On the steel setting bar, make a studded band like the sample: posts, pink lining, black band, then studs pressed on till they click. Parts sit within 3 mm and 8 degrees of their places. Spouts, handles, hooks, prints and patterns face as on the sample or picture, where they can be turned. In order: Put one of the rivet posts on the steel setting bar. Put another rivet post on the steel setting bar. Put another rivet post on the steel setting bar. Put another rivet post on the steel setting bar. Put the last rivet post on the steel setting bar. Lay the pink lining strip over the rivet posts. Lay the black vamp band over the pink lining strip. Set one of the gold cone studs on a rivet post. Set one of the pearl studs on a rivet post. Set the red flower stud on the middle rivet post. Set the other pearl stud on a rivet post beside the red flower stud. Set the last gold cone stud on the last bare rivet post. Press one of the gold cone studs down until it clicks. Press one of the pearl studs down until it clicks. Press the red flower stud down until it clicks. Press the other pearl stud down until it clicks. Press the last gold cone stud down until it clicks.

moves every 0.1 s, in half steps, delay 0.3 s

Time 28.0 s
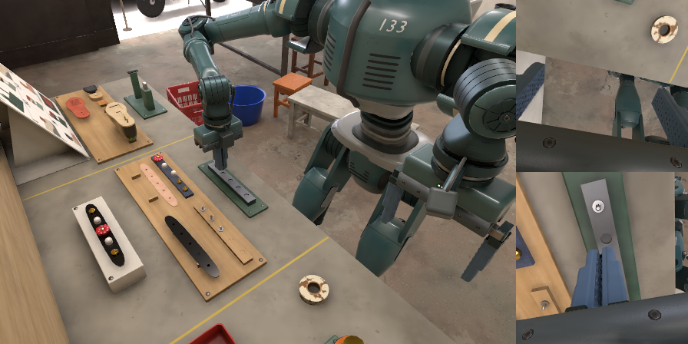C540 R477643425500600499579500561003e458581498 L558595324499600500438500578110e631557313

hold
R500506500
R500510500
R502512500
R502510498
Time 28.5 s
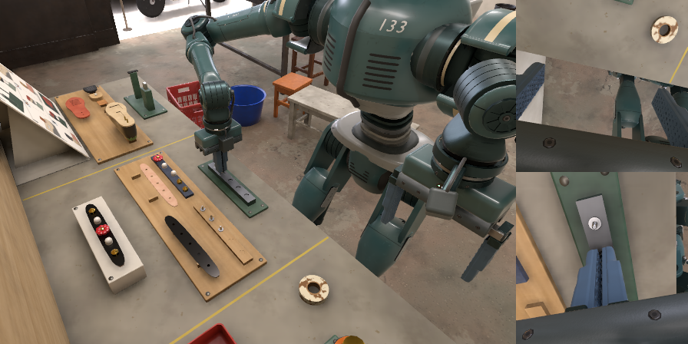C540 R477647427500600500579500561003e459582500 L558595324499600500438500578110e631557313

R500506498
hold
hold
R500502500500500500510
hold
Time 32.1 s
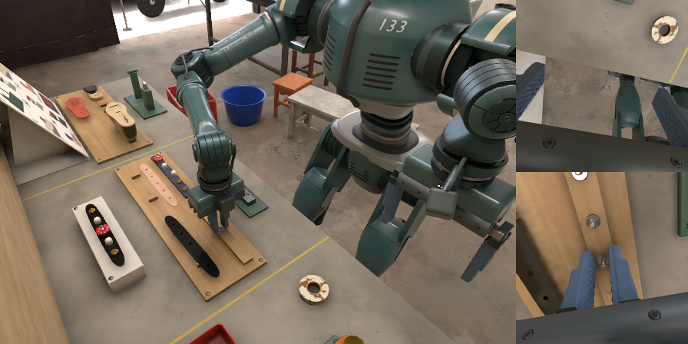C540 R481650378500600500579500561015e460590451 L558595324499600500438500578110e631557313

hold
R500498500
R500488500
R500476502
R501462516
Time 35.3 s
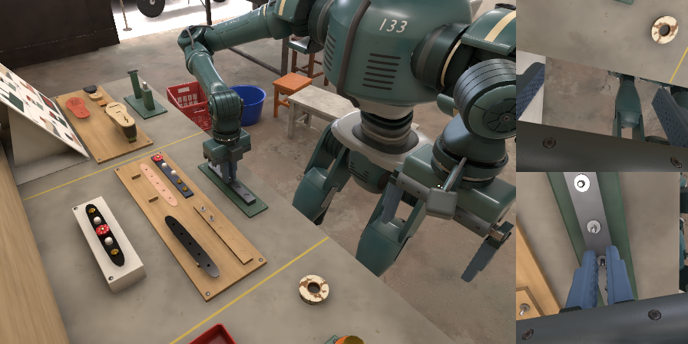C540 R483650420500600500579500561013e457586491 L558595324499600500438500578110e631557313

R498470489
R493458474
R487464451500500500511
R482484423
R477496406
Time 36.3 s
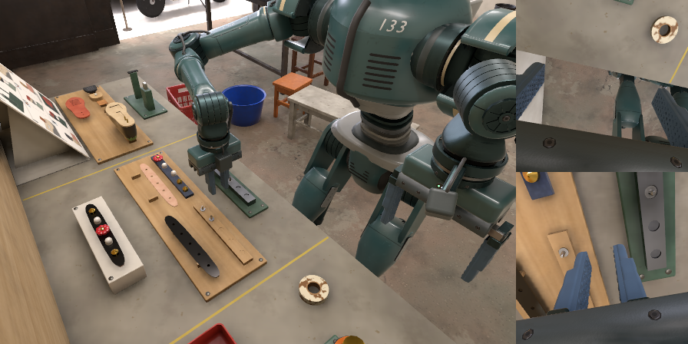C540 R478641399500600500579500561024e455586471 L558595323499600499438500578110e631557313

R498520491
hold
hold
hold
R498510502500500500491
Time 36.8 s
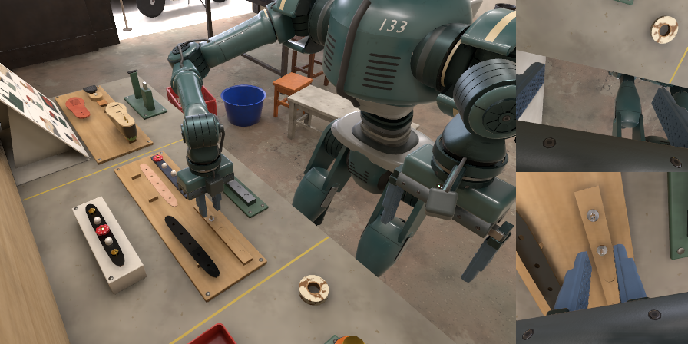C540 R475645386500600500579500561024e457587459 L558595324499600499438500578110e631557313

R498520502
R498522500
R500518498
R500510500
R500504500
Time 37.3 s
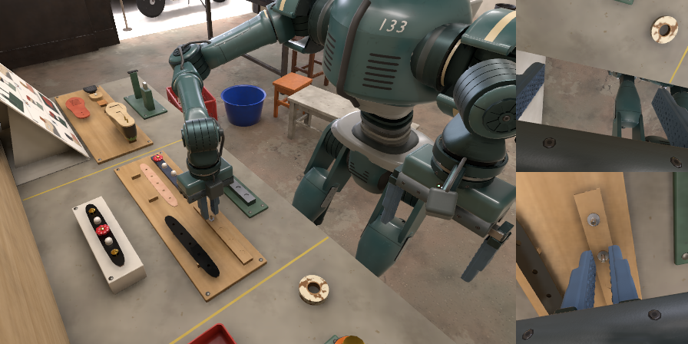C540 R475648386500600500579500561015e457588460 L558595324499600500438500578110e631557313

hold
R500500500500500500485
hold
hold
hold
hold
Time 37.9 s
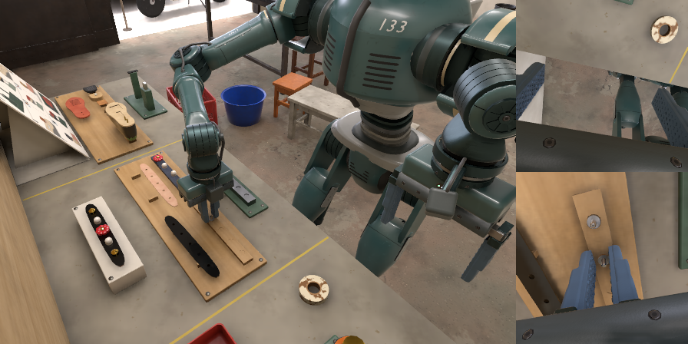C540 R475650386500600500579500561013e458589460 L558595324499600500438500578110e631557313

hold
R500494500
R500484500
R505470507
R512456521
R522462543
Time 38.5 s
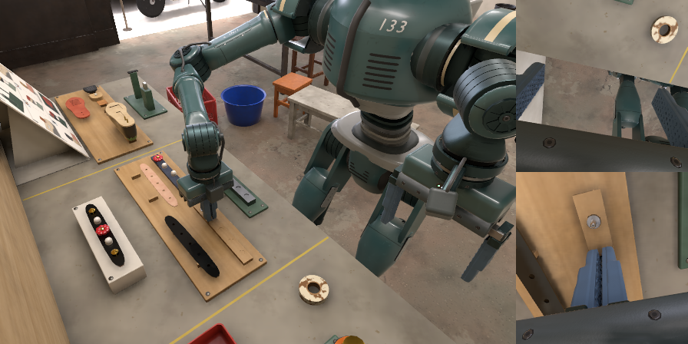C540 R475649386500600500579500561003e458589460 L558595324499600500438500578110e631557313

R536482568
R543498584
R543500584
R537506572
R528518554e503500539
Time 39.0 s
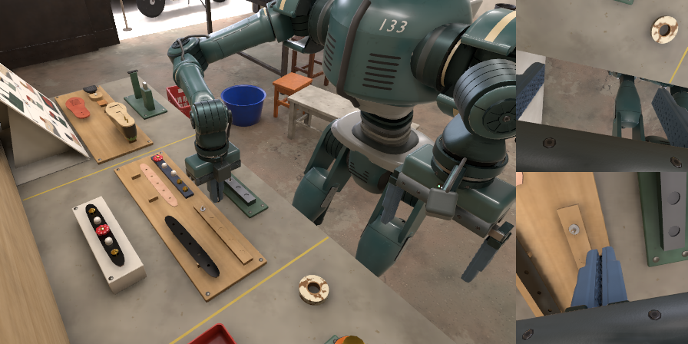C540 R479641395499600499579501561003e456586467 L558595323499600500438500578110e631557313

R516524532
R508526514
R503520505
R500510502
hold
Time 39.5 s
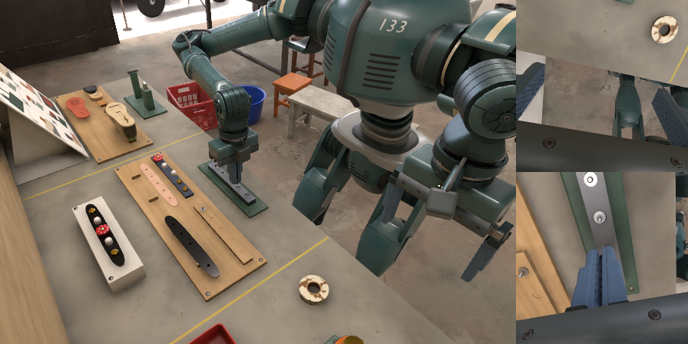C540 R488644412499600500579501561003e456587481 L558595324499600500438500578110e631557313

hold
hold
R502504498
R502510498
R502512498
R500510500
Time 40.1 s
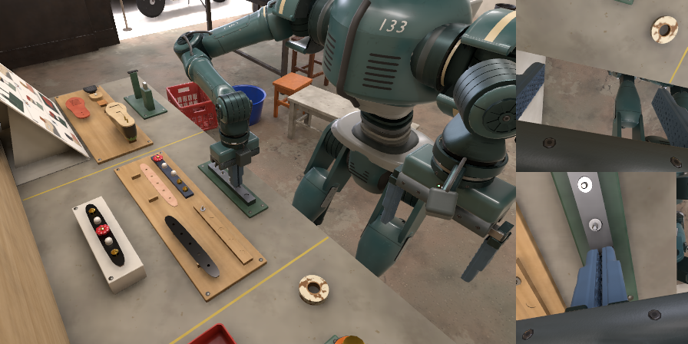C540 R488647413500600500579500561003e456588481 L558595324499600500438500578110e631557313

R500506500
hold
hold
R500502500500500500510
hold
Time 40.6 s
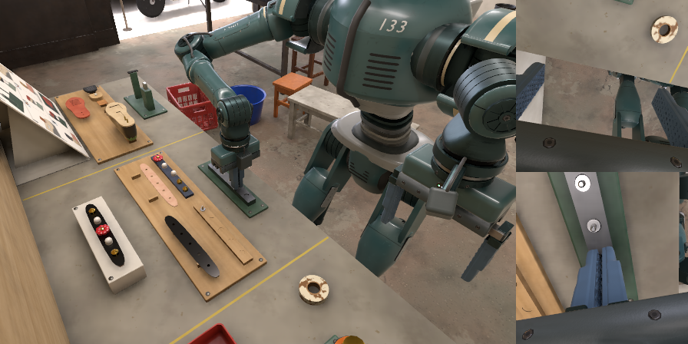C540 R489649413500600500579500561003e457589481 L558595324499600499438500578110e631557313

hold
R498500500
R498498500
R498488500
R496474497
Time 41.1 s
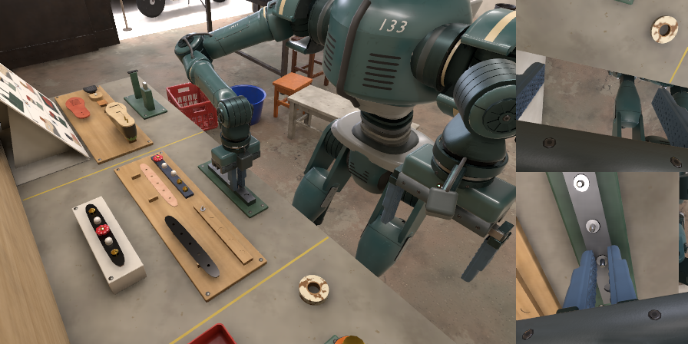C540 R489649413500600500579500561013e457589481 L558595324499600500438500578110e631557313

R485462485
R468460467500500498511
R445476447
R429492433
R431502436
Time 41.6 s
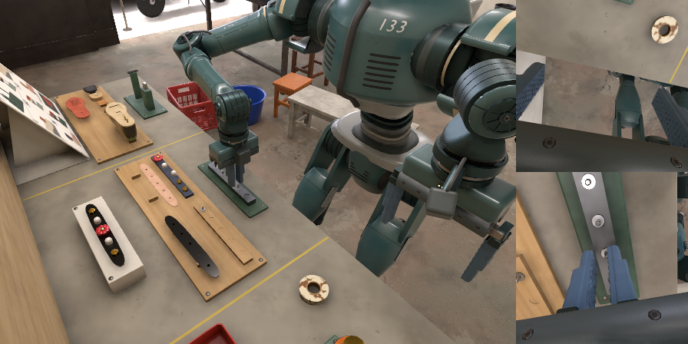C540 R487644412500600500579500561013e456587480 L558595324499600500438500578110e631557313

R441508446
R464516466
R485522485
R496518497
hold
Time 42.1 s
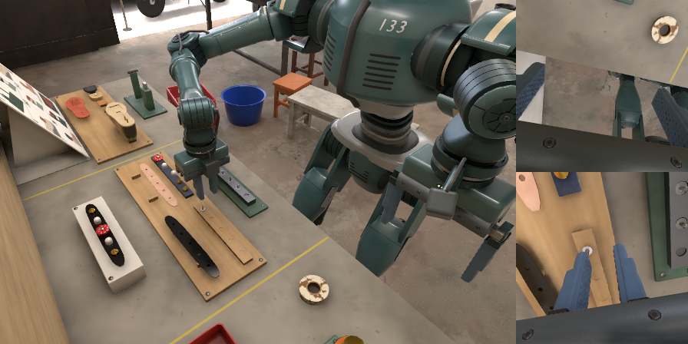C540 R471642396501600501579499561024e455584470 L558595323499600499438500578110e631557313

hold
R500500500
R500502500500500502491
R500510500
R500518500
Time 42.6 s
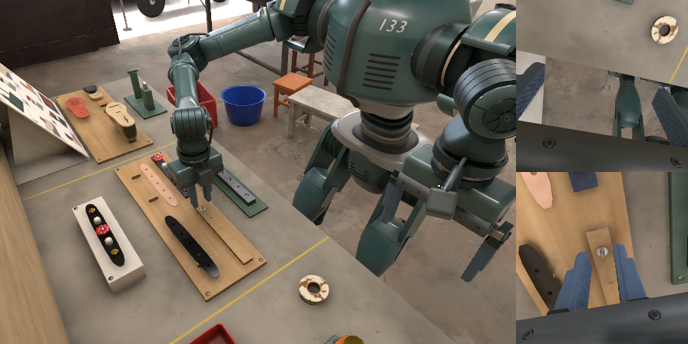C540 R469645394501600500579499561024e455586468 L558595324499600500438500578110e631557313

R498522500
R498518500
R500510500
hold
hold
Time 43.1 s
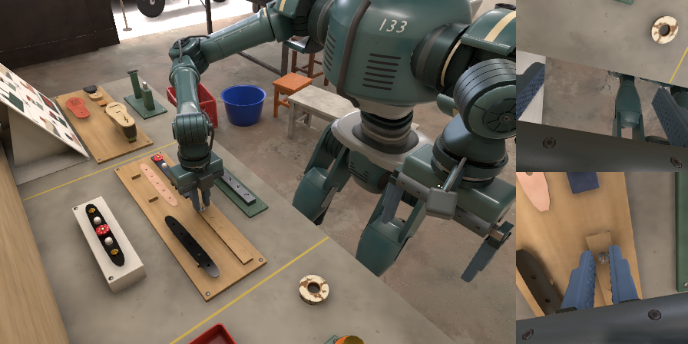C540 R468649394500600500579500561015e456587468 L558595324499600500438500578110e631557313

R500500500500500500485
hold
hold
hold
hold
hold
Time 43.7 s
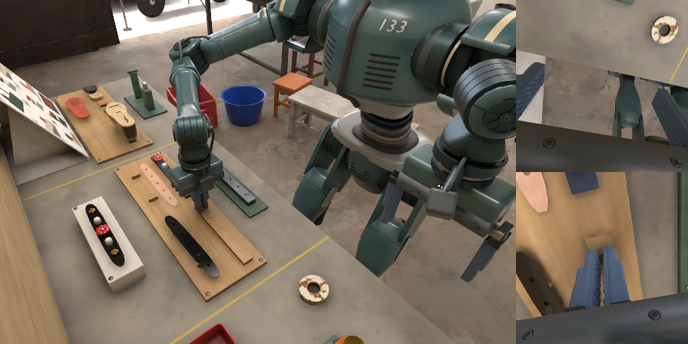C540 R468650394500600500579500561004e456587468 L558595324499600500438500578110e631557313

R500498500
R500488500
R502478500
R511464506
R526456511
R553470522
R575490535
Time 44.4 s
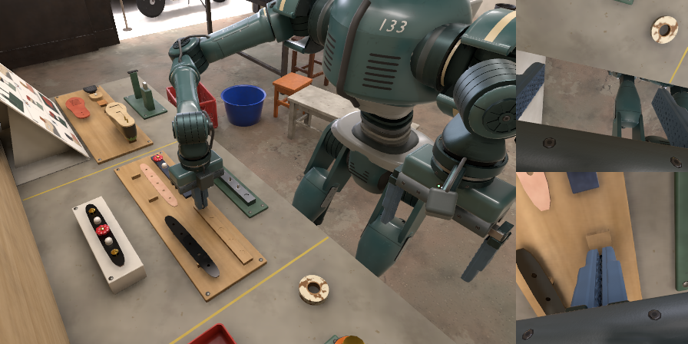C540 R469647394500600500579500561003e456587468 L558595324499600500438500578110e631557313

R582500538
R579504536
R562512528
R543522519
R522524510
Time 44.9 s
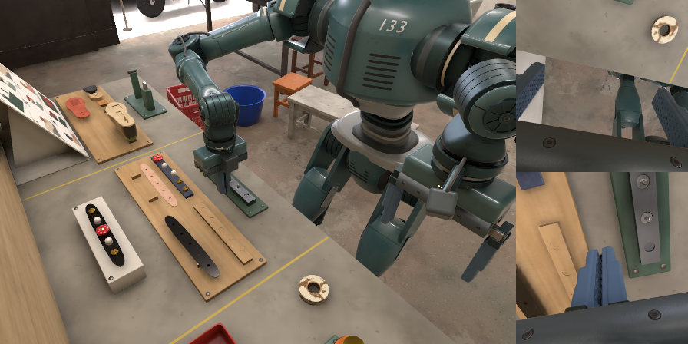C540 R484641401499600500579501561003e455586471 L558595324499600500438500578110e631557313

R507524503
R500514500
R500506500500498500500
hold
hold
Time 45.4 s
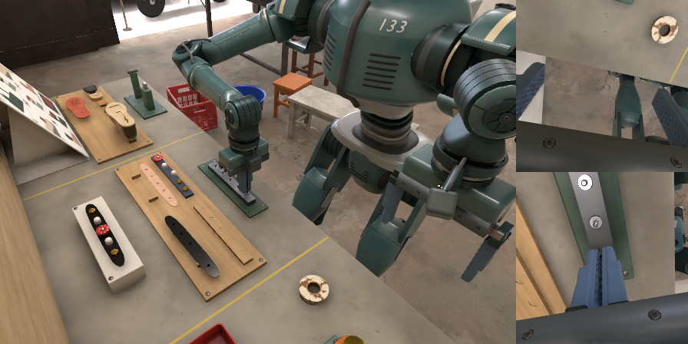C540 R494646406500600500579500561003e457590472 L558595324499600500438500578110e631557313

R500504500
R502510500
R502512500
R500510500
R500506500
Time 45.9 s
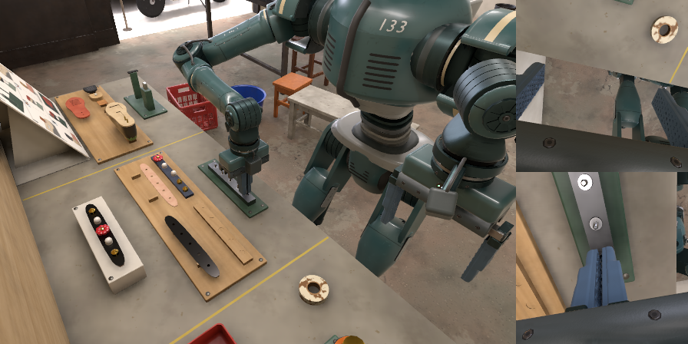C540 R494647406500600500579500562003e457591472 L558595324499600500438500578110e631557313

hold
hold
R500502500500500500510
hold
hold
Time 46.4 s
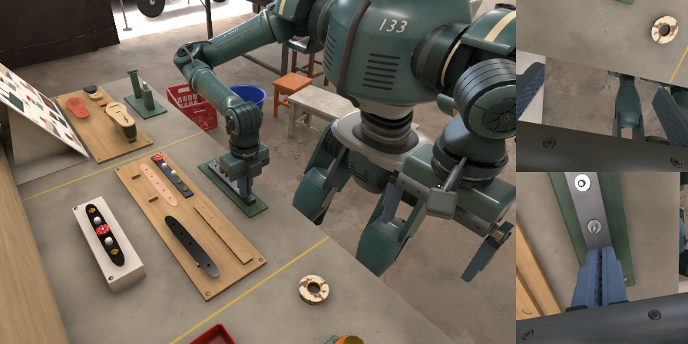C540 R494649406500600500579500562003e458592472 L558595324499600500438500578110e631557313

hold
R498494500
R500482500
R491470502
R475460505
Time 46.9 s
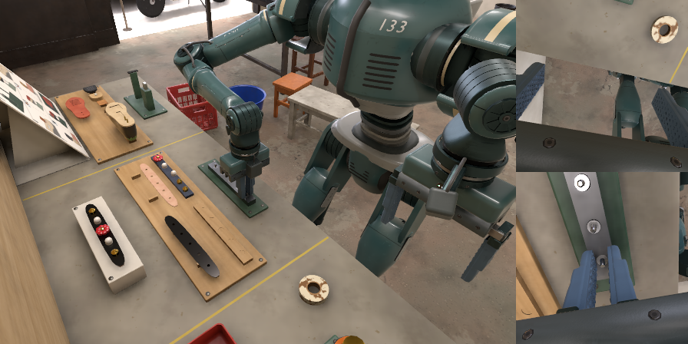C540 R494649406500600500579500562013e458592472 L558595324499600500438500578110e631557313

R447466510500500500535
R422482515
R406496521500502498500
R402500522
R400500521
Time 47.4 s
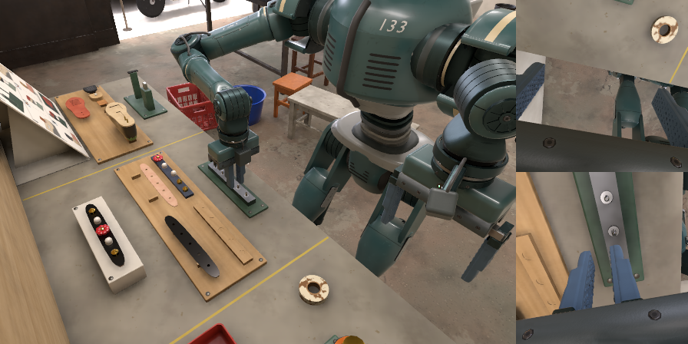C540 R486641408500600500579500562022e456587475 L558595323499600500438500578110e631557313

R402500522
R402500522
R400498519
R407498519
R417502519
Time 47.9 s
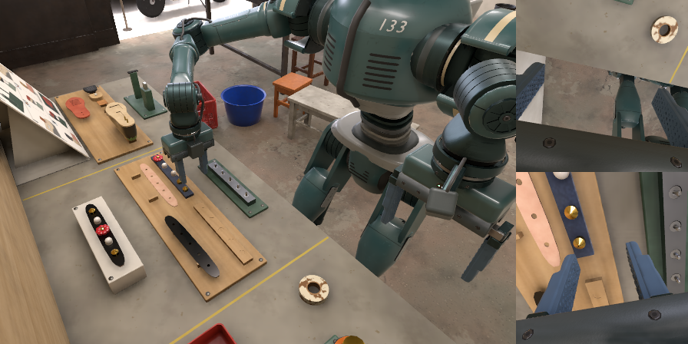C540 R459641413500600500579499561048e455581488 L558595324499600500438500578110e631557313

R436508514
R464514507
R487516504
hold
hold
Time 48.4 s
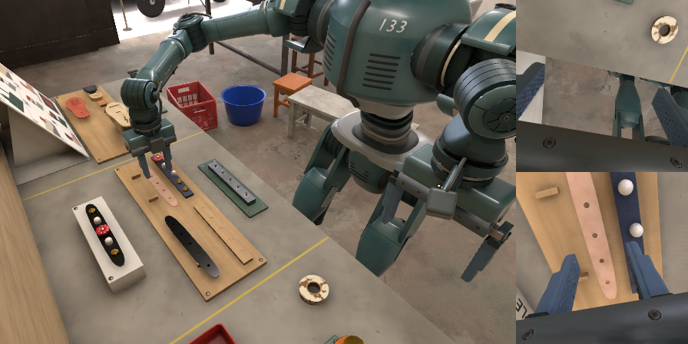C540 R437642418500600500579500561048e455579490 L558595324499600500438500578110e631557313

hold
R498510500500500500486
R496522499
R496532499
R496534501e501504496
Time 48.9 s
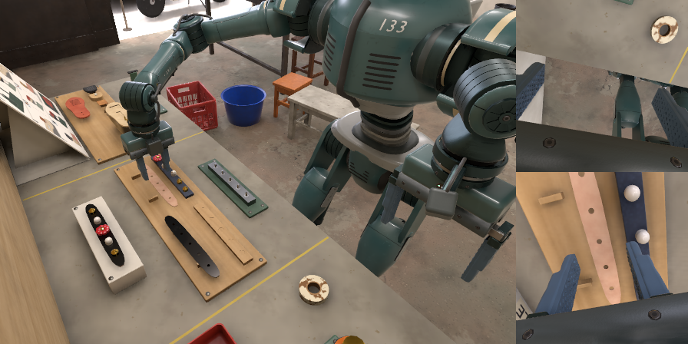C540 R436644418500600500579500561048e455579490 L558595324499600500438500578110e631557313

R498528502
R500518500
R500510500
hold
R500500500
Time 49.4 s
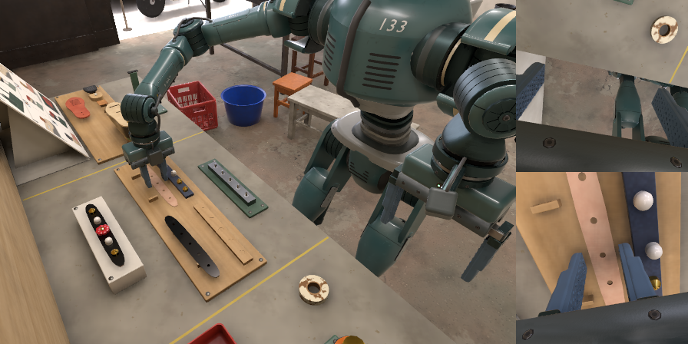C540 R435652418500600500579500561034e455581489 L558595324499600500438500578110e631557313

R500500500500500500487
hold
hold
hold
R500498500
R500486500
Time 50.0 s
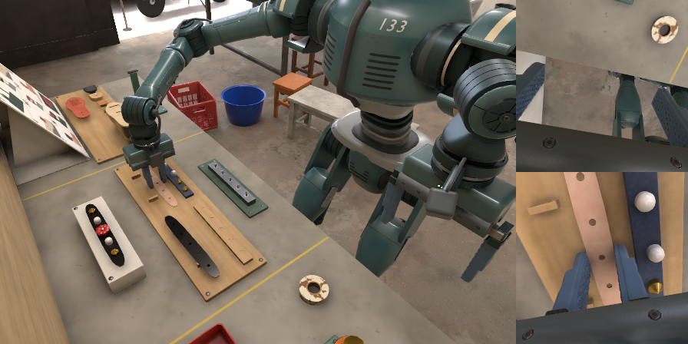C540 R435653418500600500579500561026e456581489 L558595324499600500438500578110e631557313

R502470500
R512452500
R531442500
R563460500
R594486500
R610500501
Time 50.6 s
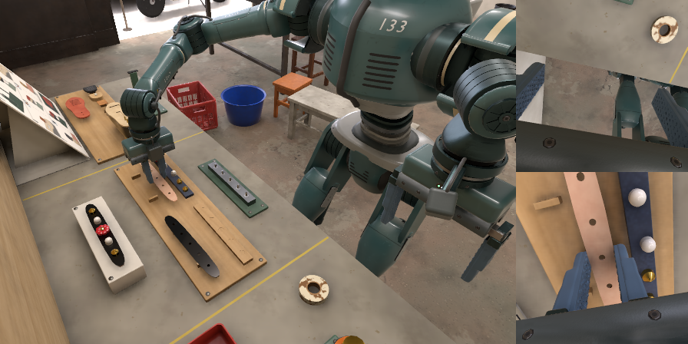C540 R436647418500600500579500561026e455579490 L558595324499600500438500578110e631557313

R612502501
R612502501
R606502502
R591506501
R573510500
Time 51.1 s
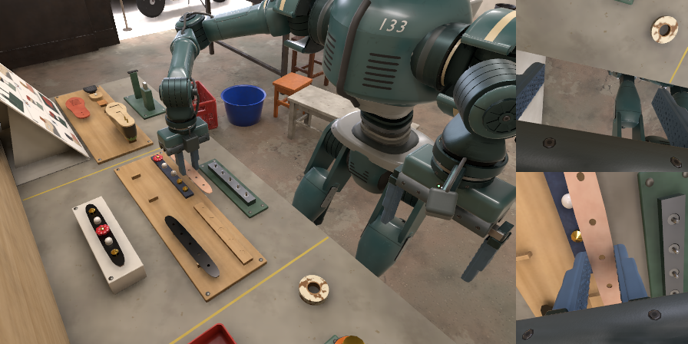C540 R461641418499600500579500561026e456579493 L558595324499600500438500578110e631557313

R545518501
R520524500
R506516501
R500506500
hold
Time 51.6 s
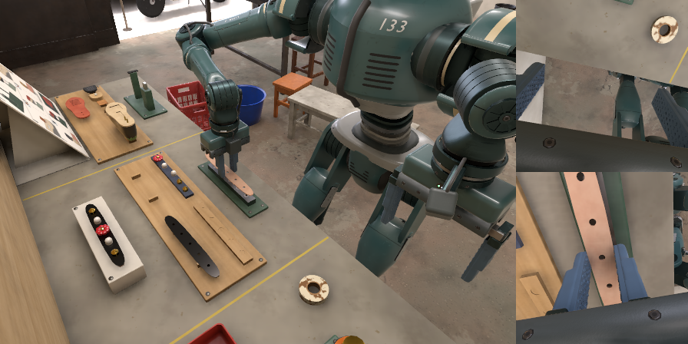C540 R483644419500600500579500561026e457584489 L558595324499600500438500578110e631557313

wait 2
R500502500
R500506502
R500510502
R500510500
R500510500
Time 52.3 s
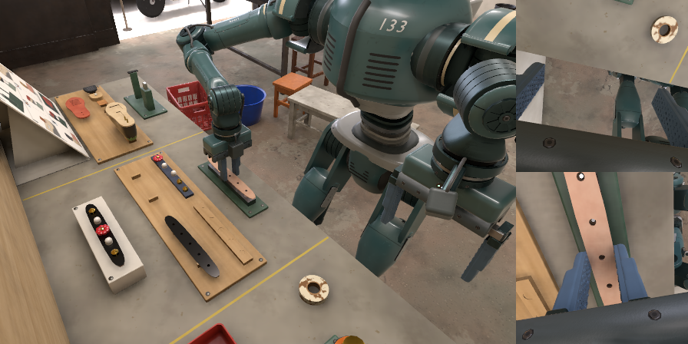C540 R483646419500600500579500561026e457585489 L558595324499600500438500578110e631557313

R500510500
R500510500
R500508500
hold
hold
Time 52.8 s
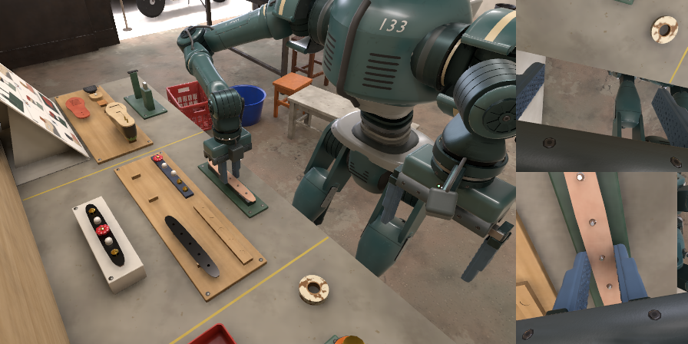C540 R483649419500600500579500561026e457586490 L558595324499600500438500578110e631557313

R500500500500500500510
R500500500500500500508
hold
hold
R500498500
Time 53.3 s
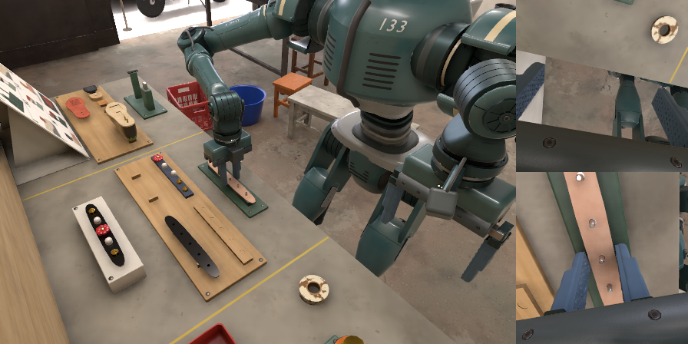C540 R483650419500600500579500561033e457587489 L558595324499600500438500578110e631557313

R500486500
R499472496
R491464474
R484462448500498500514e485484452
R472476421
R466492402500498502500
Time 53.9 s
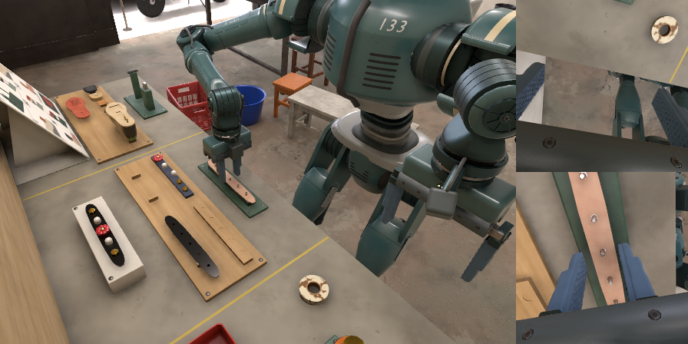C540 R483646418500600500579500561034e457586489 L558595324499600499438500578110e631557313

R463498395
R464500393
R464500393498498500500
R463498395498496502500
R466500402
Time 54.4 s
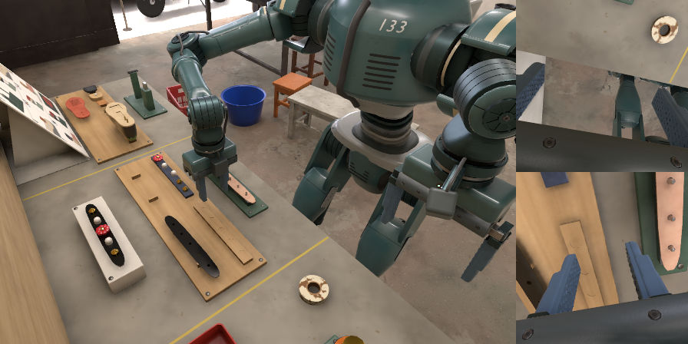C540 R475641394500600500578500562048e455584469 L558595324499600499438500578110e631557313

R468502410
R479510439
R488518469
R494516491
hold
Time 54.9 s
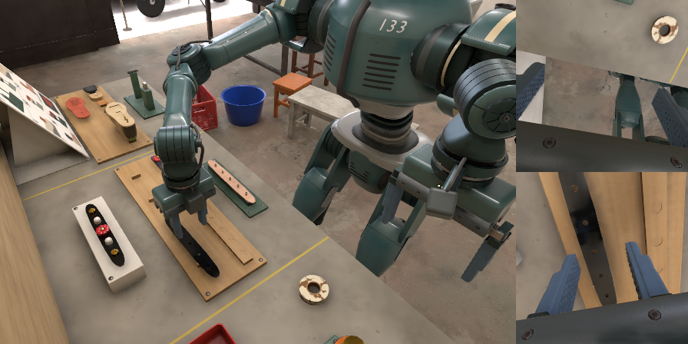C540 R467642368500600500577500564048e460583445 L558595323499600499438500578110e631557313

hold
hold
R502508500500498500490
R502516502
R502522502
R502524502
